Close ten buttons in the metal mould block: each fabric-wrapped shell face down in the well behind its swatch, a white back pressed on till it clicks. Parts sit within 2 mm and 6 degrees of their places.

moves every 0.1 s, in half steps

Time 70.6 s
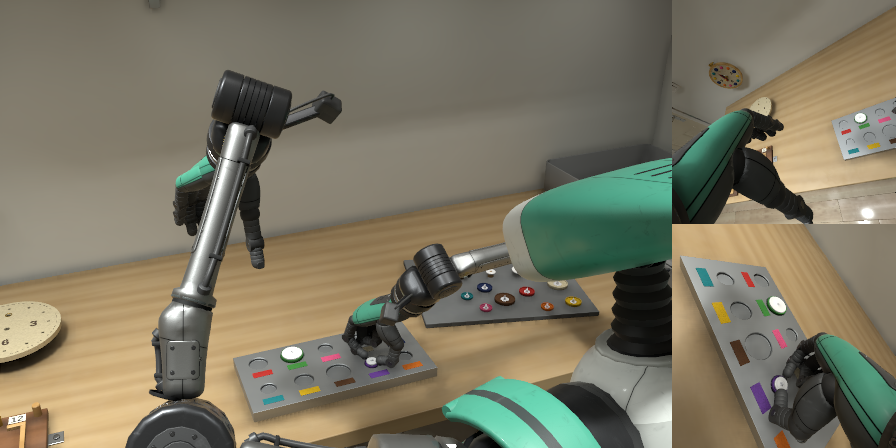C526 R511678490500600500420500560008t518530607i518562608m507544567r490541559l479540554e611631507 L466597443500600500557499418096t515512623i521394624m504394625r487393622l472396602e463613371

Rt500499500m500499505r500499504l500499503
Rm500500505r500499504l500499504
Rt499502499i500498499m500500505r500500504l501499504
R501496498t500505498i501494498m500500502r500501501l501500501
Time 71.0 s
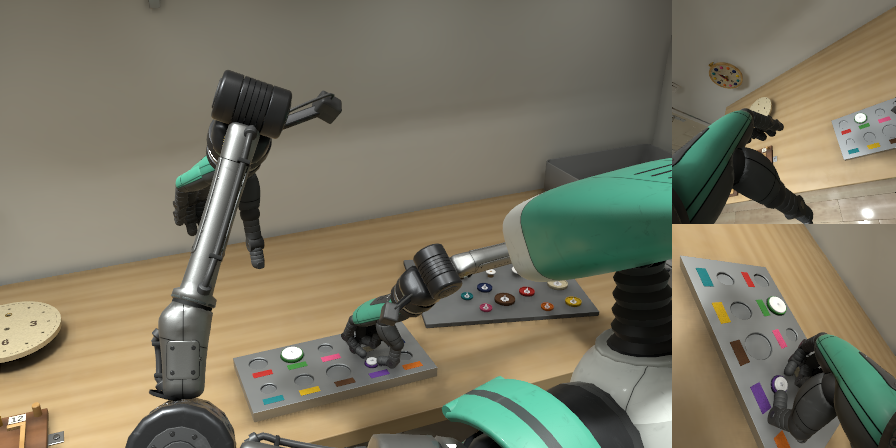C526 R511678490500600500420500560011t518529607i517565608m507544571r490540564l478539558e611631507 L466597443500600500557499418096t515512623i521394624m504394625r487393622l472396602e463613371

R501494498t500505500i501495500m500500502r500500502l500500501
R501494498i500496501l500500501
Ri500498501
Rt500502500
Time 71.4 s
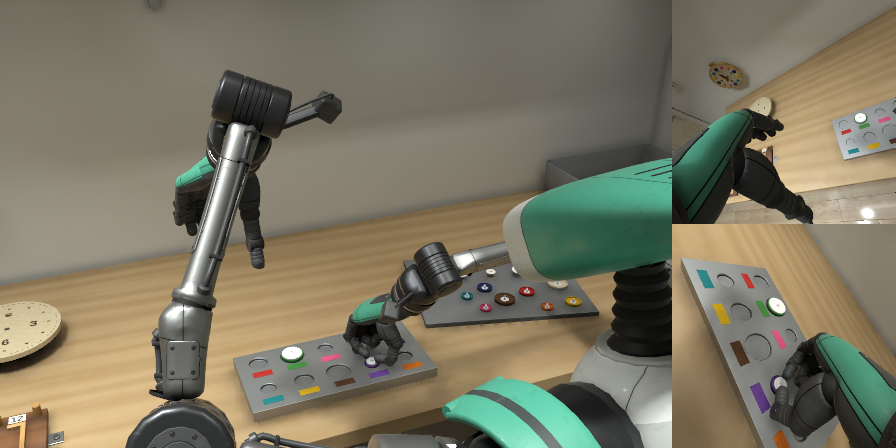C526 R511678490500600500420500560002t518534607i518559608m507544574r490540566l479539560e611631507 L466597443500600500557499418096t515512623i521394624m504394625r487393622l472396602e463613371

R500502500t500500499i501498499
R500508500t501506496i502492496m500500498r500501498l500500498
R500514500t500501500i499500500m499500500r499500500l501500500
R501516498t500501500i500499500
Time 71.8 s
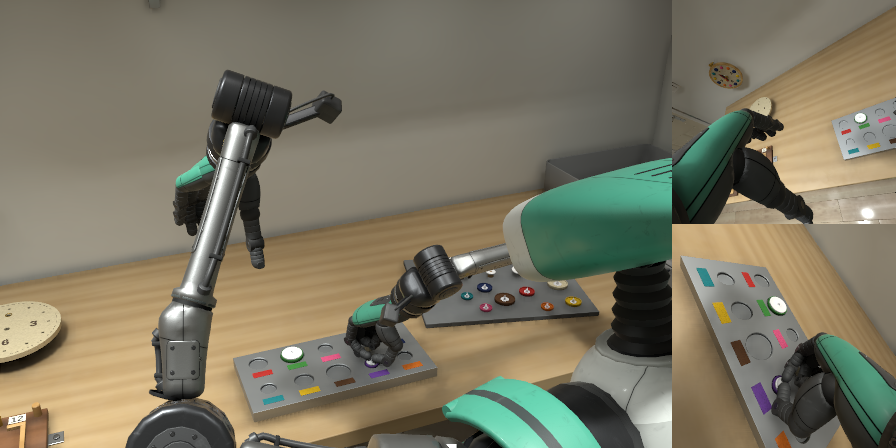C526 R511679490500600500420500560000t518538604i519554605m506544573r490540565l479539559e611631507 L466597443500600500557500418096t515512623i521394624m504394625r487393622l472396602e463613371

R501520498t500502500i500499500m500500497r500500497l500501498
R502526501r500500497l500500497
R502530501t500501501i500499501r500500497l501500497
R502532501t500500501m500500497r500500497l501501498
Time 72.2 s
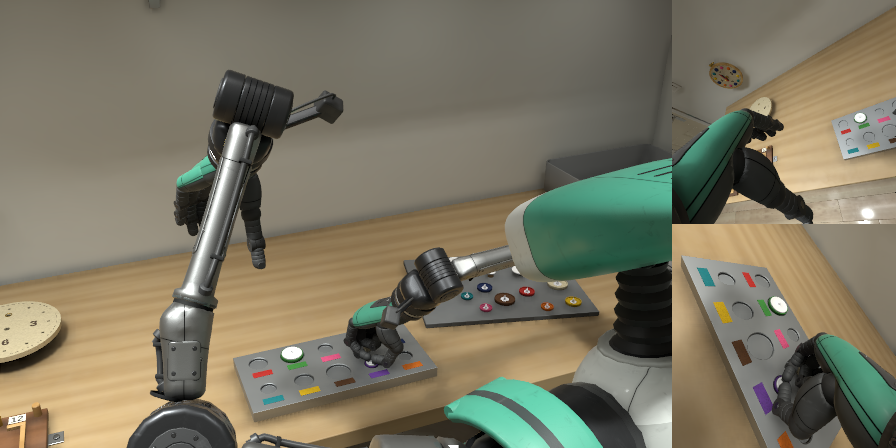C526 R511679490499600501420499560000t518538603i520554604m506544570r490540562l479539556e611632507 L467597442500600500557500418096t515512623i521394624m504394625r487393622l472396602e463613371

R502534501499500497500t500500502m500500497l501501498
Ri499500503m500500497r500500497l500500498
Rt500501502m500500497r500501498l500500498
Ri500499502m500500497r500501498l500500498
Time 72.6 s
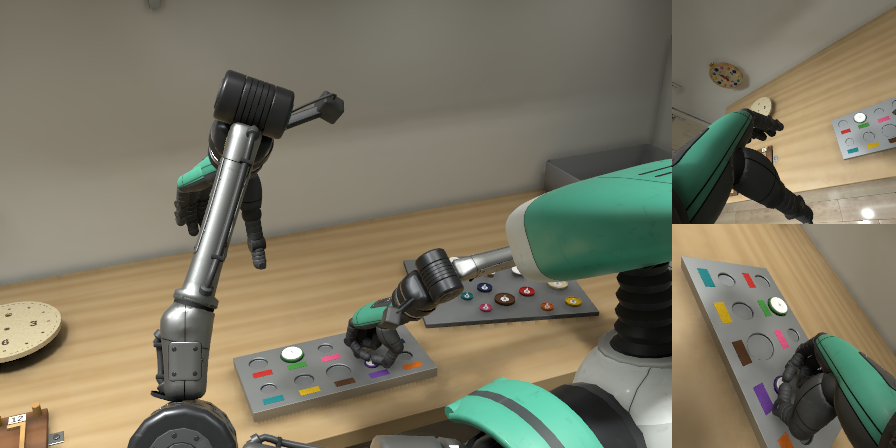C526 R511679490498600501420498560000t517538602i519554604m506544566r490540559l479540554e611632507 L467597442500600500557500418096t515512623i521394624m504394625r487393622l472396602e463613371

Rr500501498l500501498
R504528499t500501501i500500501r500500499l500500499
R504520499t499500500i499500500m500500502r500499501l500500501
R502510501t500499500i500501500m500500502
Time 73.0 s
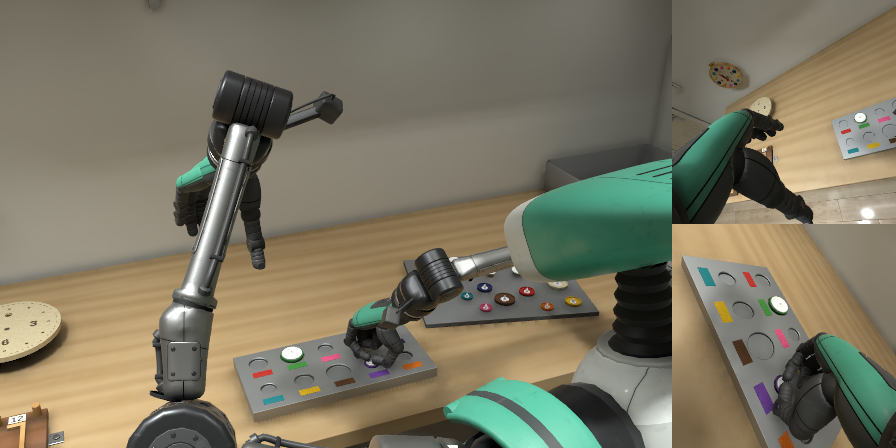C526 R511680490499600500420499560000t517538602i520554603m506544566r490540559l478540553e611632507 L466597442500600500557499418096t515512623i521394624m504394625r487393622l472396602e463613371

R502498501t500497501i500501501
R502486501t500498501
R503474499t500498501i499502501
R510470502t500492502i498509502m500500502r500500502l500500502
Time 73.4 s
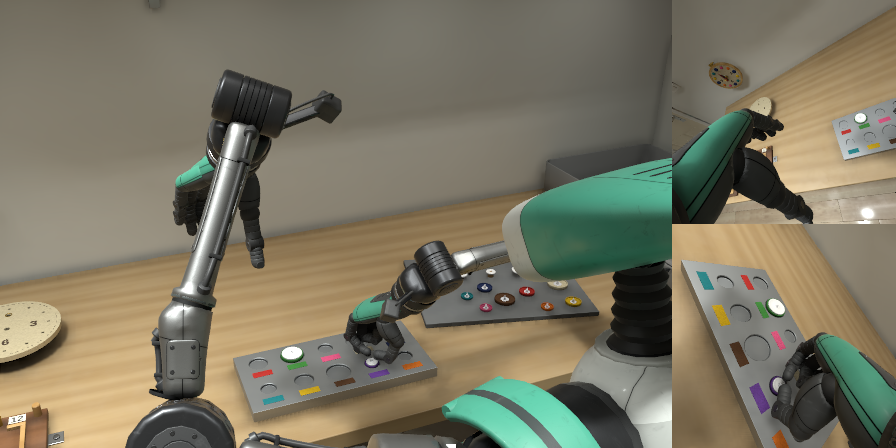C526 R511676490500600500420500560000t517535603i519556604m506544566r490540559l478540554e611631507 L466597443500600500557499418096t515512623i521394624m504394625r487393622l472396602e463613372

R524470511t500489504i498513503m500498504r500500504
R547474523i498511503m500498504r500500504
R569478534i499506502m500500505r500501503l500500502
R586482540500502500500t500498500r500500502
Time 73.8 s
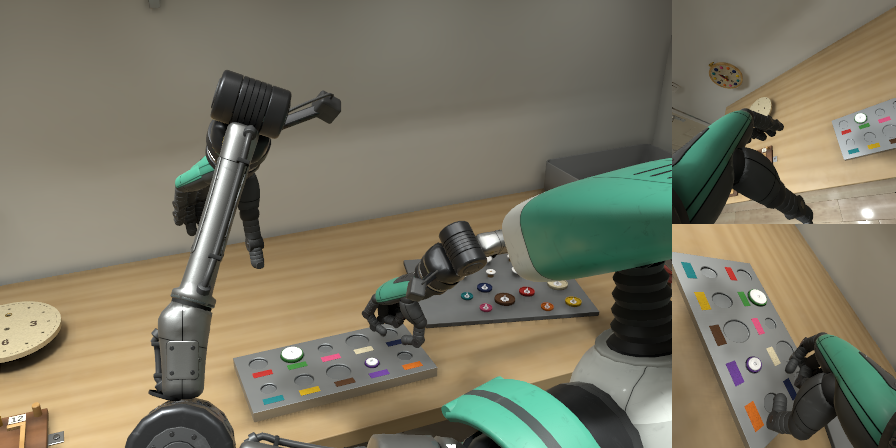C526 R520671495500600500420500560016t517525607i517569607m506542571r490540564l478540556e621629508 L466597443500600500557499418096t515512623i521394624m504394625r487393622l472396602e463613371

R595486543i500501500m500501503r500500502l500500502
R600492547i500501500r500500502
R602496548500502500500l501499502
R600498547l501499502
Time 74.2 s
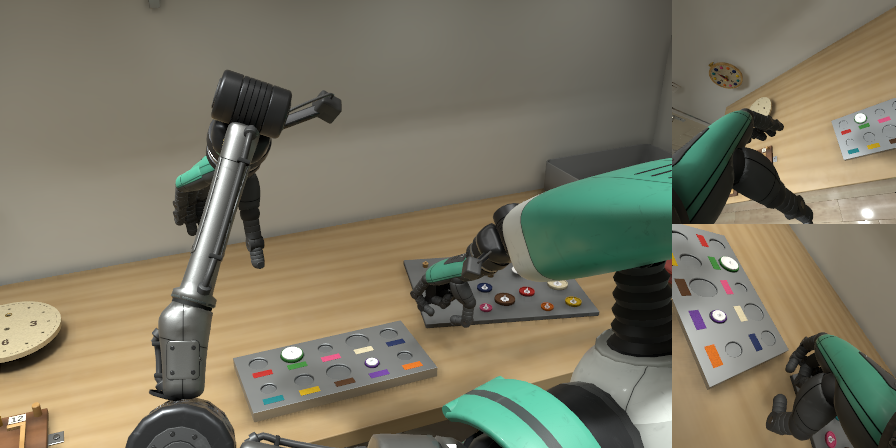C526 R544669506499600500421499561018t517524606i517570608m506543574r490540566l479540559e645629506 L466597443500600500557499418096t515512623i521394624m504394625r487393622l472396602e463613371

R600498547
R600500547
R602504548501502498500
R602506546
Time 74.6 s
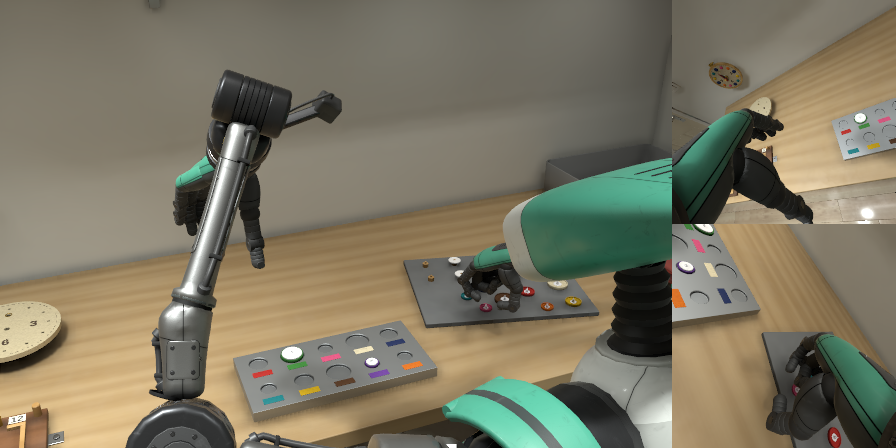C526 R566670516500600501421499562018t517524606i517570608m506543574r490540566l479539559e668630495 L466597443500600500557499418096t515512623i521394624m504394625r487393622l472396602e463613371

R600508547500502500500
R594510545498502499500
R589514543
R576518536500502500500
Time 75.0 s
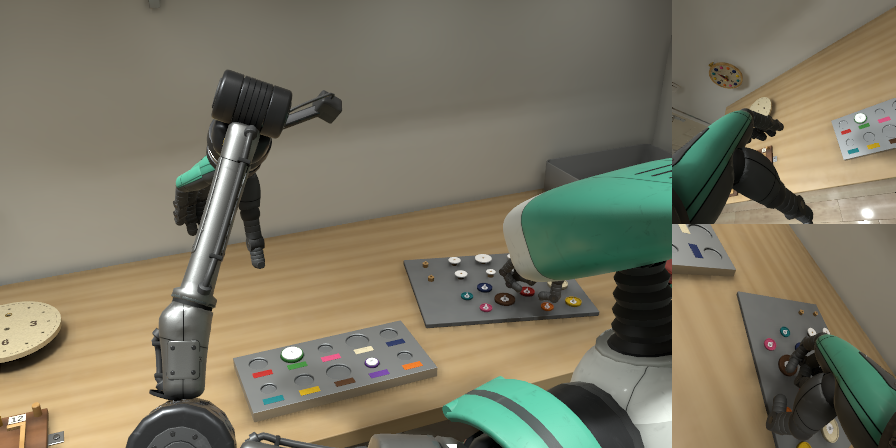C526 R586672526500600500422500562018t517524606i517570608m506543574r490540566l479539559e683629481 L466597443500600500557499418096t515512623i521394624m504394625r487393622l472396602e463613371

R560520528
R542520520501502498500
R524520511
R509514505
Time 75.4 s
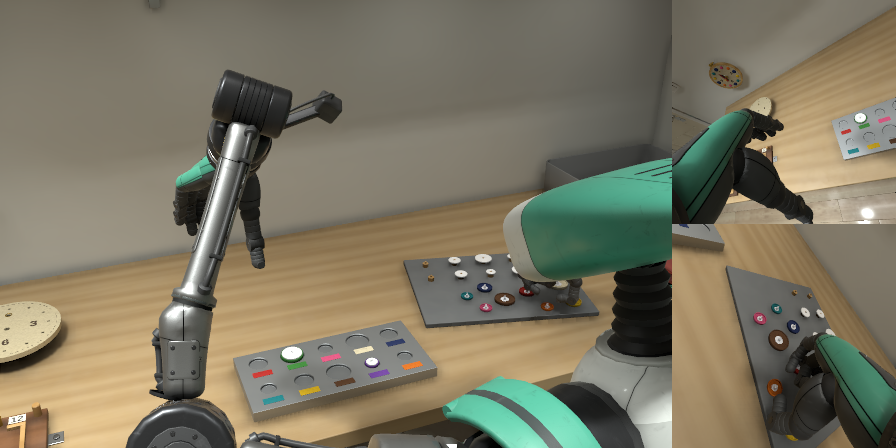C526 R594677530500600500423500563018t517524606i517570608m506543574r490540566l479539559e687628475 L466597443500600500557499418096t515512623i521394624m504394625r487393622l472396602e463613371

R502504501
hold
hold
R500500500
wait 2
R500502500
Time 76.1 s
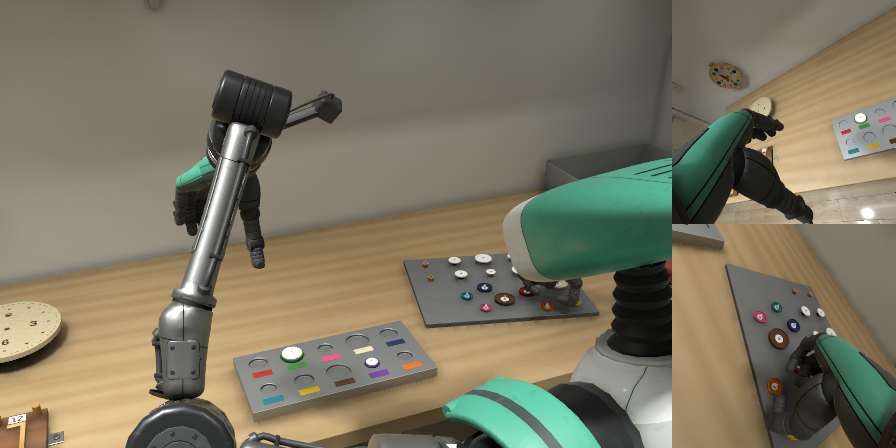C526 R594677530500600500423500563018t517524606i517570608m506543574r490540566l479539559e687628475 L466597443500600500557499418096t515512623i521394624m504394625r487393622l472396602e463613371

hold
hold
hold
R499506497
R499514497
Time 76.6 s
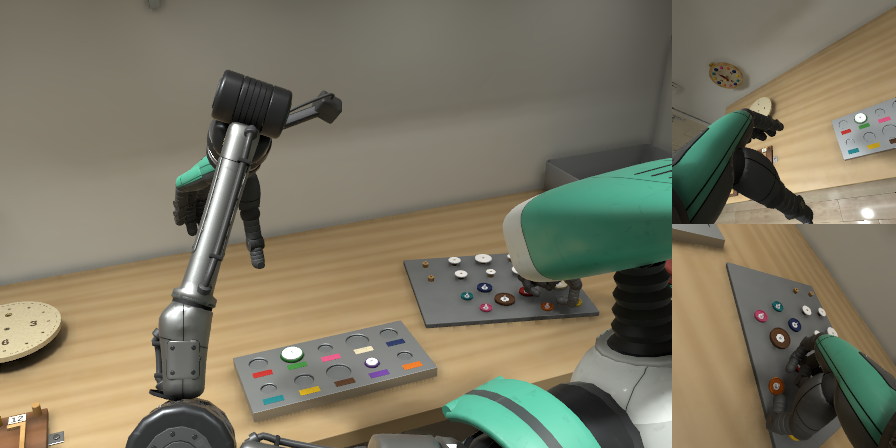C526 R594678529500600500423500563018t517524606i517570608m506543574r490540566l479539559e687628475 L466597443500600500557499418096t515512623i521394624m504394625r487393622l472396602e463613371

R500520500
R500518500
R500514500
R500510500
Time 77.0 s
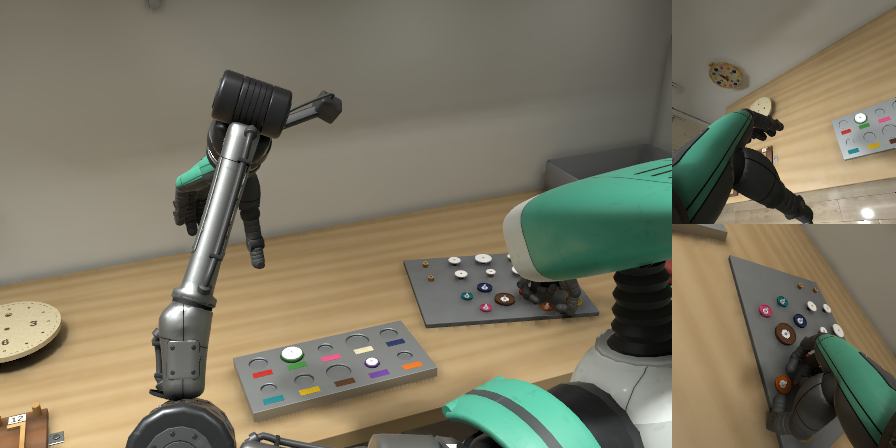C526 R594681530500600500423500563018t517524606i517570608m506543574r490540566l479539559e687628475 L466597443500600500557499418096t515512623i521394624m504394625r487393622l472396602e463613371

R500506500
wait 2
Rt500502501i500498501
Rt500505501i500496501
Rt500505500
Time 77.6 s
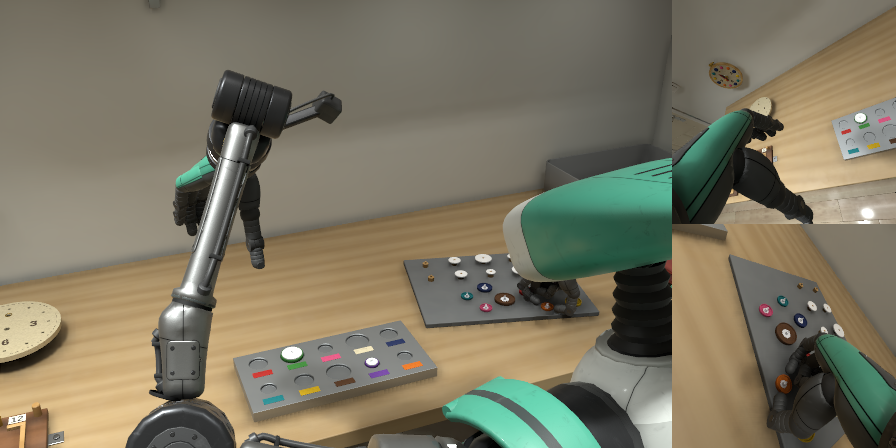C526 R594682530500600500423500563014t517527607i517567608m506543574r490540566l479539559e687628475 L466597443500600500557499418096t515512623i521394624m504394625r487393622l472396602e463613371

Ri500495500
Ri500495500
Rt500501500i500495500
Rt500499500i500499500
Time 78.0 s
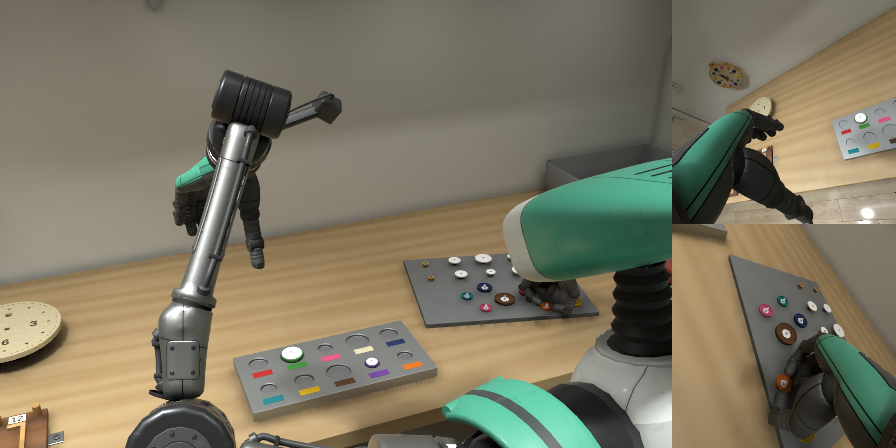C526 R594682530500600500423500563010t517529607i518563608m507543574r490540566l479539559e687628475 L466597443500600500557499418096t515512623i521394624m504394625r487393622l472396602e463613371

Rt500500499i500499499m500500497r500500497l500500498
hold
Rt500503499i500497499m500500497r500500497l500500497
Rm500500497r500500497
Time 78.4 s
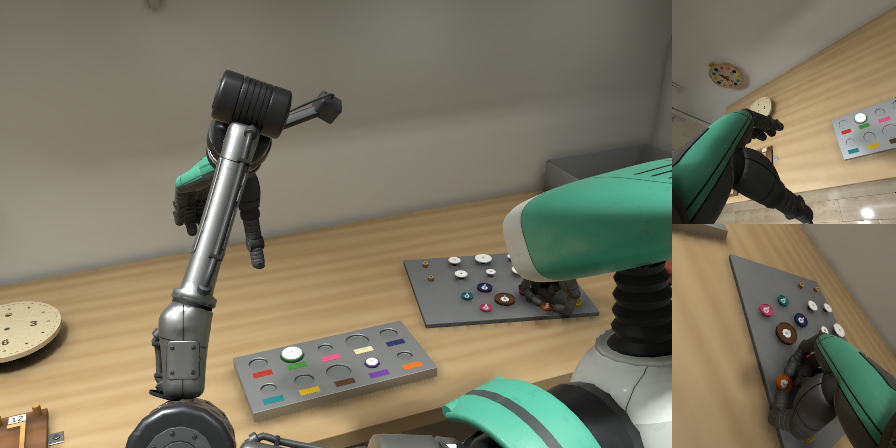C526 R594682530500600500423500563010t517529606i518563607m507543571r490540563l479539557e687628475 L466597443500600500557499418096t515512623i521394624m504394625r487393622l472396602e463613371

Ri500498500m500500497l500501498
Rr500501498l500501498
Rm500501498
R500496500i500497500r499501499
R500488500
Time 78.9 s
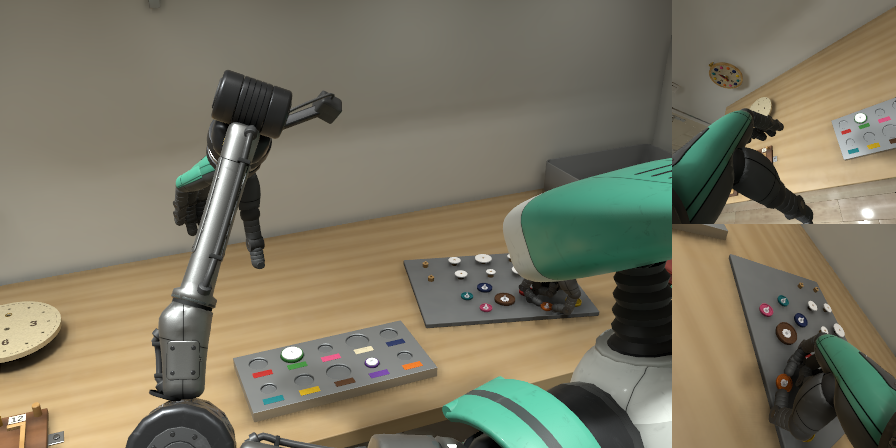C526 R594682529500600500423500563008t517530606i518563607m507544568r490541561l478540555e687628475 L466597443500600500557499418096t515512623i521394624m504394625r487393622l472396602e463613371

R500480500
R499476497
R488470493t501502500i501497499
R471466485
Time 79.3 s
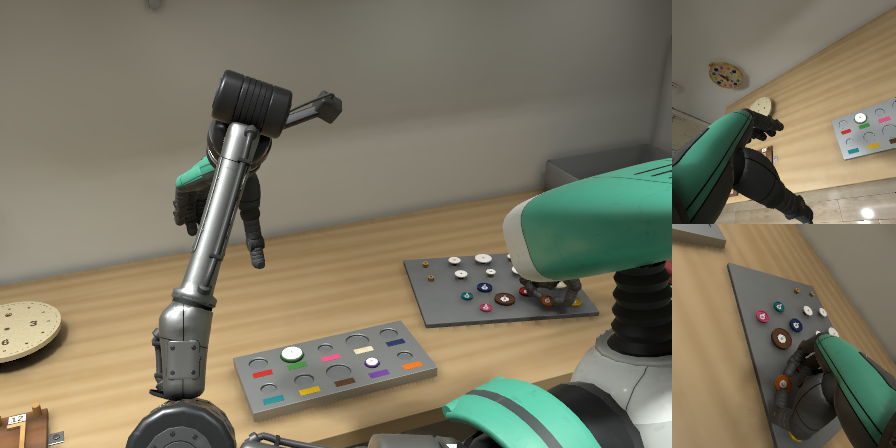C526 R593678529500600500423500563008t517530606i518562608m507544567r490541560l478540555e687628475 L466597443500600500557499418096t515512623i521394624m504394625r487393622l472396602e463613371

R448468475
R428472465500498500500
R414478456
R406484453e439500567
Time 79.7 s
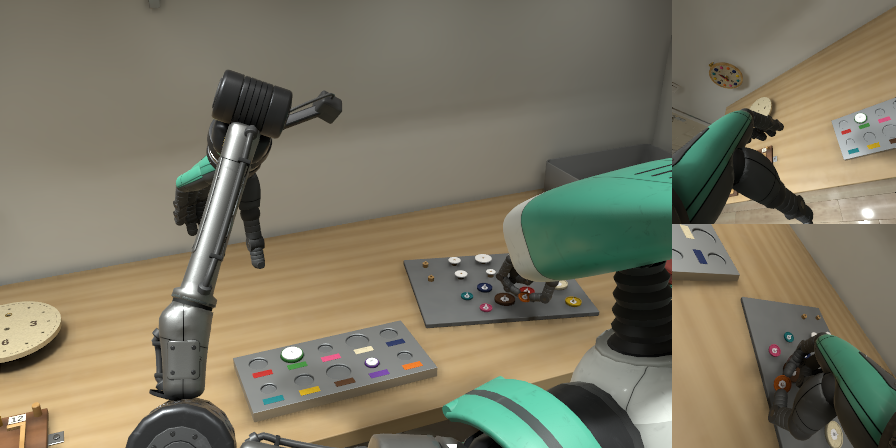C526 R578671522500600500422500563008t518530607i518561608m507544567r490541560l478540555e679629485 L466597443500600500557499418096t515512623i521394624m504394625r487393622l472396602e463613371

R403490452500498500500
R403492452
R401498449499498502500
R401498449499498502500
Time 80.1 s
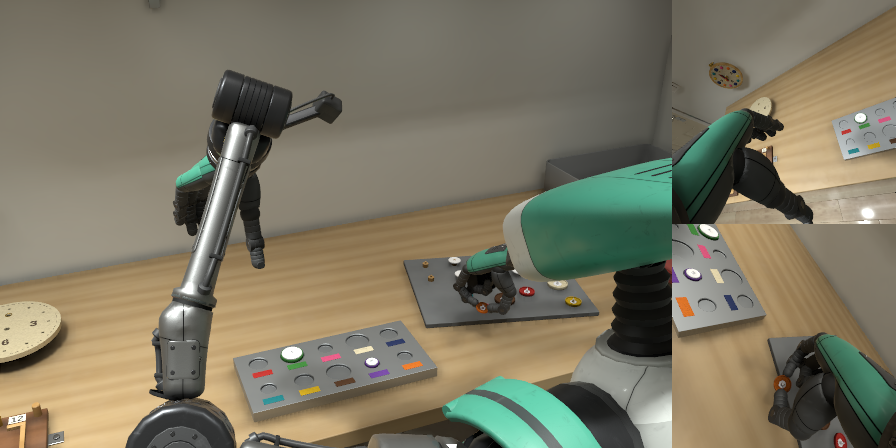C526 R557669511500600500421500562008t518530607i518561608m507544567r490541560l478540555e662629499 L466597443500600499557499418096t515512623i521394624m504394625r487393622l472396602e463613371

R403502452
R405506452500498500500e396496539
R410510454
R419512460
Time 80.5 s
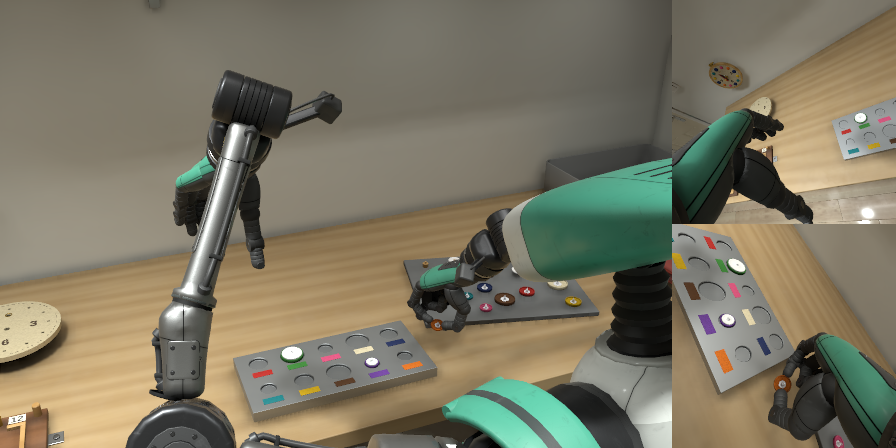C526 R537671501500600500421500561008t518530607i518561608m507544567r490541560l478540555e639629507 L466597443500600499557499418096t515512623i521394624m504394625r487393622l472396602e463613372

R434516465499498502500
R452520474
R471518485
R486514493
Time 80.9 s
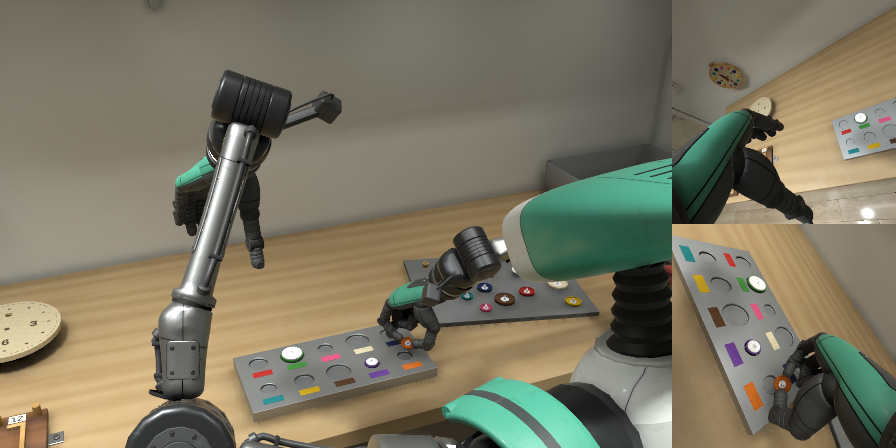C526 R526675495500600500420500560008t518530607i518561608m507544567r490541560l478540555e626631508 L466597443500600500557499418096t515512623i521394624m504394625r487393622l472396602e463613372

R495508496
R500504500500498500500
hold
hold
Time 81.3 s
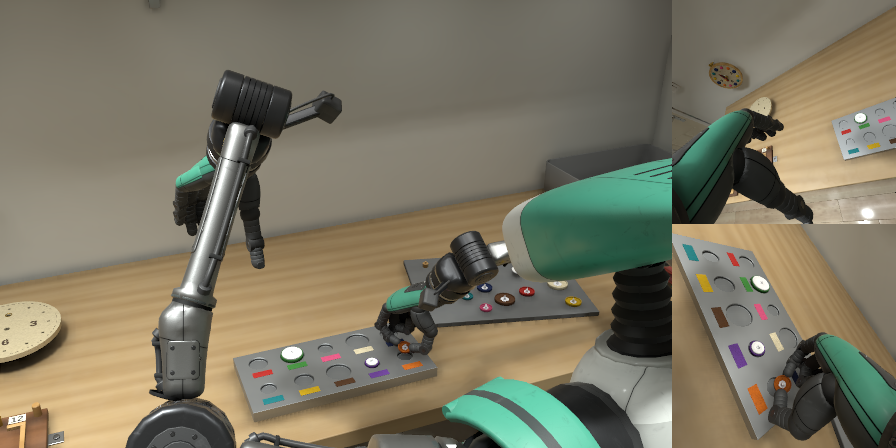C526 R525676495500600500420500559008t518530607i518561608m507544567r490541560l478540555e626631508 L466597443500600500557499418096t515512623i521394624m504394625r487393622l472396602e463613372

hold
Rt500503498i500498500
R501498498
R501496498
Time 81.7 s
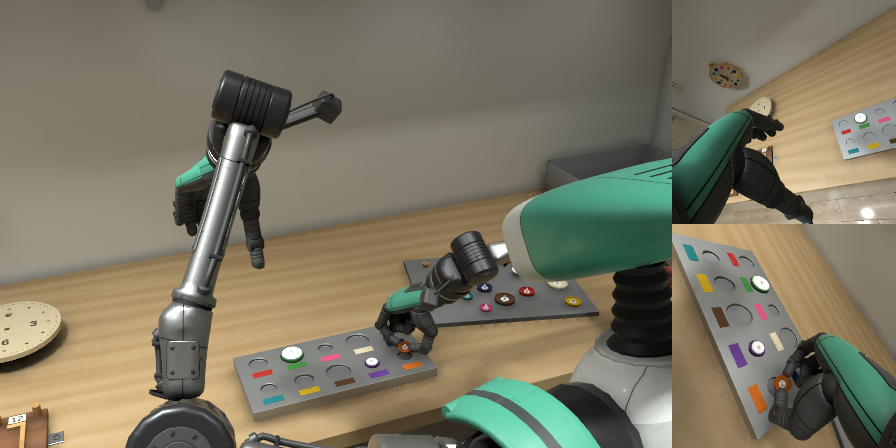C526 R525676495500600500420500559008t518530607i518562608m507544567r490541560l478540555e626631508 L466597443500600500557499418096t515512623i521394624m504394625r487393622l472396602e463613372

hold
hold
hold
R500506500
R502514501
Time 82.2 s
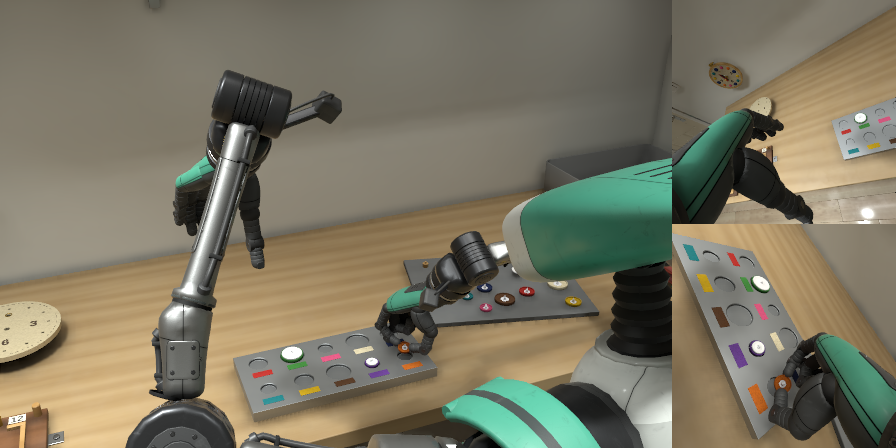C526 R525676495500600500419500559008t518531607i518562608m507544567r490541560l478540555e626631508 L466597443500600500557499418096t515512623i521394624m504394625r487393622l472396602e463613372

R502516501
R500514500
R500510500
R500506500t500501499i500498499
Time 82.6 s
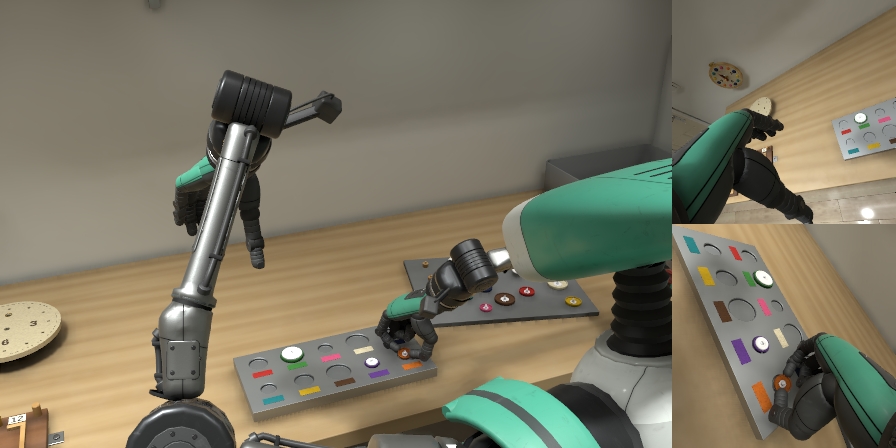C526 R525679495500600500419500559008t518531607i518562608m507544567r490541560l478540555e626633508 L466597443500600500557499418096t515512623i521394624m504394625r487393622l472396602e463613372

Ri500499500
R500502500t500499500i500501500
Rt500498500i500502500
Rt500498500i500503501
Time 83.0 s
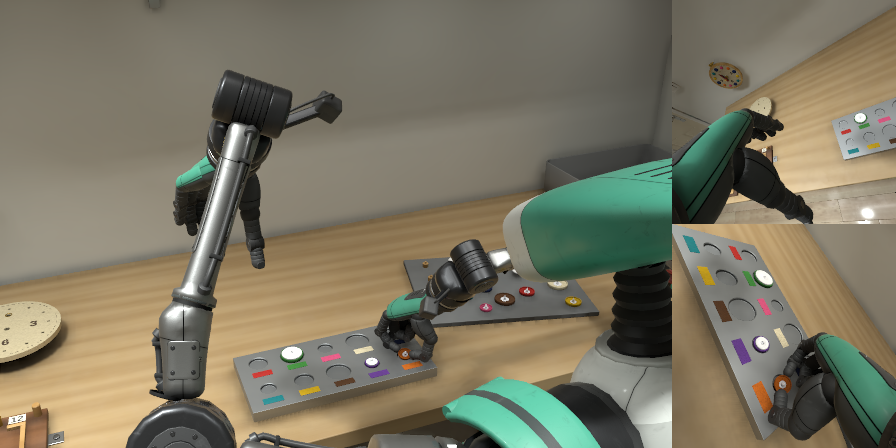C526 R525679495500600500420500559009t518530607i518563608m507544567r490541560l478540555e626633508 L466597443500600500557500418096t515512623i521394624m504394625r487393622l472396602e463613372

Rt500497500i500503501
Rt499494500i499508501m500500501r500500501l500500501
Rt499493500i498510500m500499504r500499503l500500502
Rt499496500i498509500m500499505r500498503
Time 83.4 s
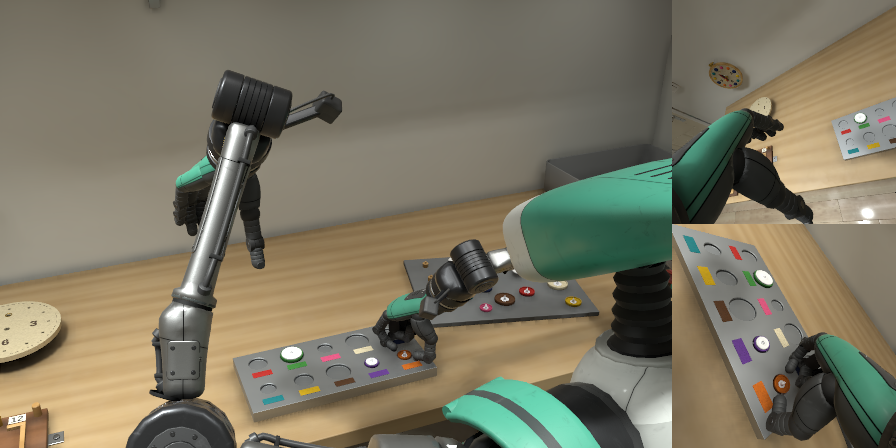C526 R525679495500600500419500559019t517522607i517570607m507543570r490541562l478540556e626633508 L466597443500600500557499418096t515512623i521394624m504394625r487393622l472396602e463613372

Rt499500500i499506500m500500505r500499503l500500502
Rt500501500i499504500
Rt500502499i500499500r500501502l501499502
Rt500502499i500496500m500500498r500501499l501499500
Rm500500497r500501497l501500498
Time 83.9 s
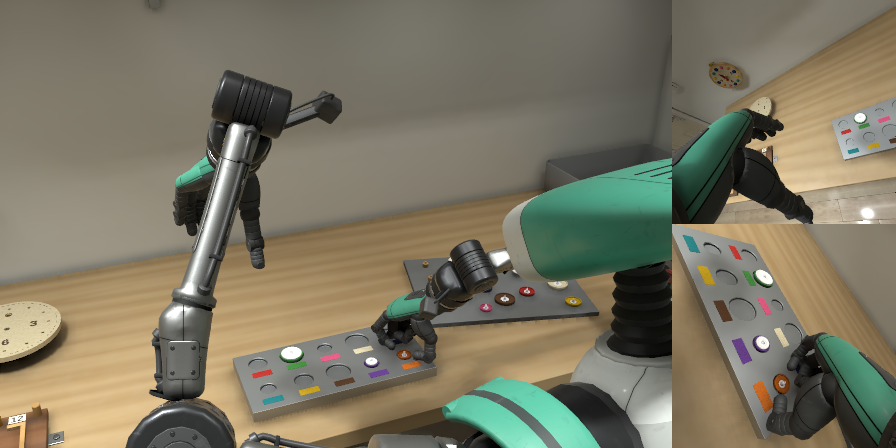C526 R525679495500600500420500559019t517524606i517572607m507544573r490540565l478540558e626633508 L466597443500600500557499418096t515512623i521394624m504394625r487393622l472396602e463613372

Rt500501500m500500497
Rt500501500i500499500m500500497r500500497l500501498
Rt500497501i500503501m500500504r500499503l500499503
R500494500
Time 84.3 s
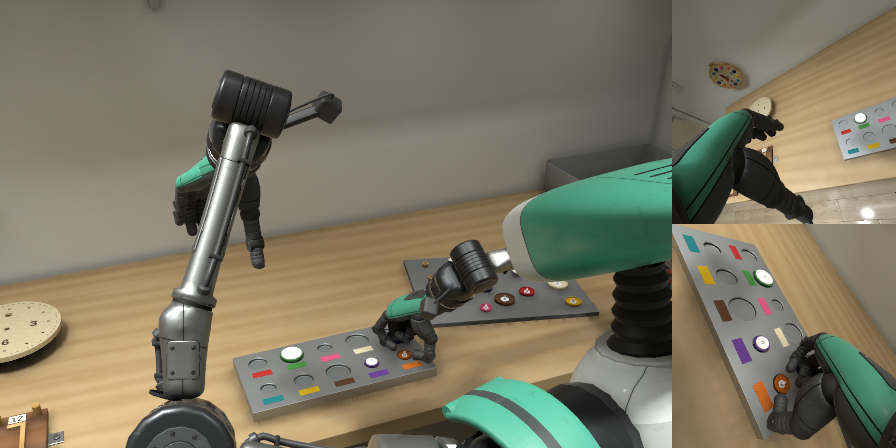C526 R525679495500600500420500559017t517525606i517570607m507544571r490540562l478540556e626633508 L466597443500600500557499418096t515512623i521394624m504394625r487393622l472396602e463613372

R500486500i499504501r500499503
R500480500i499501501r500500502
R502476501t500503500i500497500
R511472510500502500500t500502499i500498499m500500499
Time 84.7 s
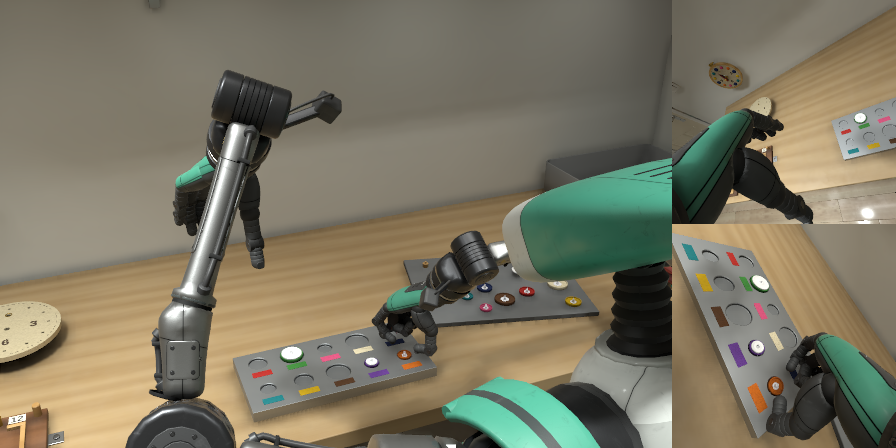C526 R525675495500600500420500559019t517523606i517571608m507544575r490540566l478539559e626631508 L466597443500600500557499418096t515512623i521394624m504394625r487393622l472396602e463613372

R520472526t500503499i500497499m500500497r500501498l501500498
R535476545500504500500t500501500i500499500m499500500r500501500l501500501
R548480560500504500500i500498500m499500500r500500499l501500500
R555484571502504501500m500500502r500500501l500500501
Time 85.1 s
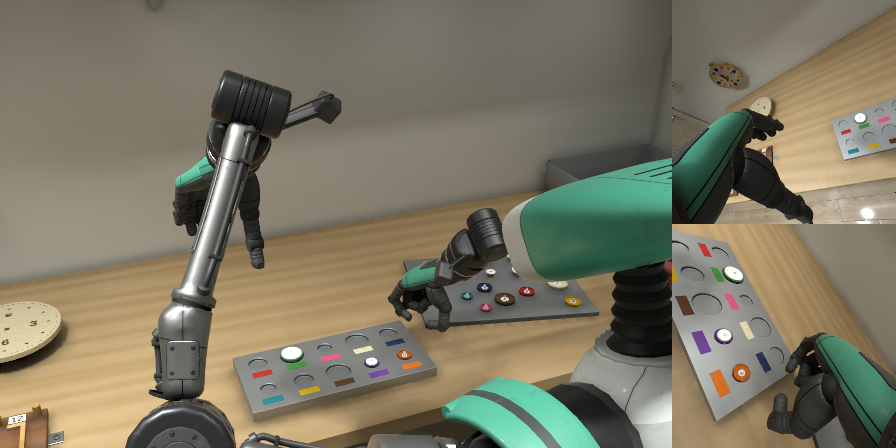C526 R533670506500600500421500562017t517525606i517569607m506544573r490540565l479539559e635630508 L466597443500600500557499418096t515512623i521394624m504394625r487393622l472396602e463613372

R559488579502504501500m501500500
R562492580500504500500t500502499i500497499m500500498r500500498l500501498
R562494580500504500500t500501500i500499500m500499500r500500501l500500501e558494481
R560498579500506500500t500502500i500498500m500500499r500500499l500500499
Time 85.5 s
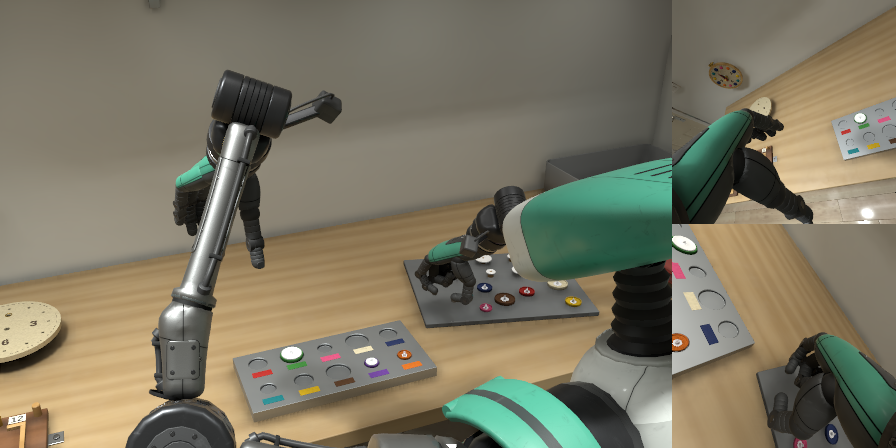C526 R545669521500600500423500564014t517526606i517567607m506543573r490540565l479539558e649629505 L466597443500600500557499418096t515512623i521394624m504394625r487393622l472396602e463613371

R560498579t501500501i500501501m500500502r500500501l500500501
R563502578500504500500
R562504580500506500500t500499500m500500501
R560508580500506500500
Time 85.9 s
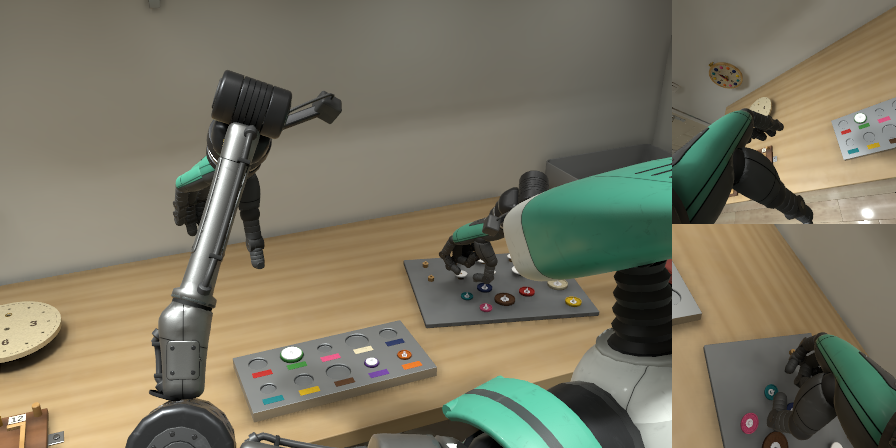C526 R560670541500600500426500567015t517526607i517568608m506543574r490540566l478539559e658630501 L466597443500600500557499418096t515512623i521394624m504394625r487393622l472396602e463613371

R559510579500504500500
R556512574502504501500
R551514565502504501500
R542518554500506500500
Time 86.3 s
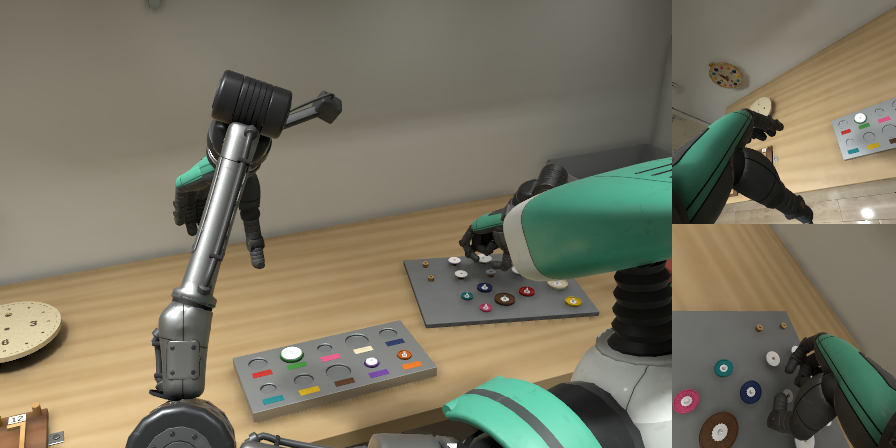C526 R570672554499600500427500569015t517526606i517568608m506543574r490540566l478539559e662631498 L466597443500600500557499418096t515512623i521394624m504394625r487393622l472396602e463613371

R531520539
R520520522501504498500
R509514512
R502508505502502501500
